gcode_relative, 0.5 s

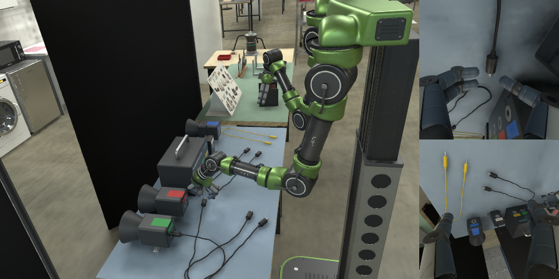R 361 -470 288, 24 27 -93, -8 96 26, 126, tips 0 -75 146, 12 74 147, -12 74 147. L 562 56 41, 5 -18 -98, 99 10 3, 31, tips 0 25 129, 12 -23 130, -12 -24 130. Base. Camera 165 1146 983, 26 -83 -49, -96 -24 -10

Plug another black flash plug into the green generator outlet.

T1 G91 G1 X-0.4 Y0.1 Z0.2
T2 G91 G1 X1.0 Y4.2 Z-7.5 A-0.6 B2.0 C-4.0 S31.6
